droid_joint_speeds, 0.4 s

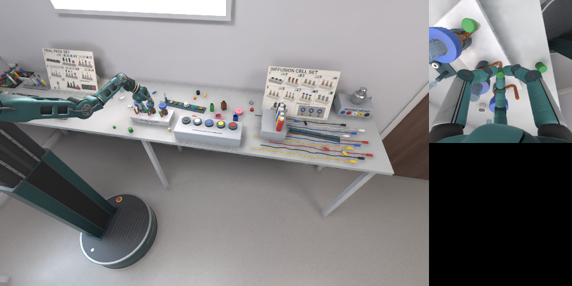R joints -79 42 49 -31 -65 -126, 239 546 120, 0 0 -100, -85 -53 -1, 10, tips 0 -14 152, 12 7 152, -10 6 152. Torso joints 835. Base. Camera 888 -295 986, -16 60 -79, 98 21 -3

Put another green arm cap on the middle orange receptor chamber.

[0.00, 0.03, -0.10, -0.02, 0.06, 0.04, 1.00, 0.000, 0.000, 0.000, 0.000, 0.000, 0.000, 0.000, 0.000, 0.000, 0.000, 0.000, 0.000, 0.000]
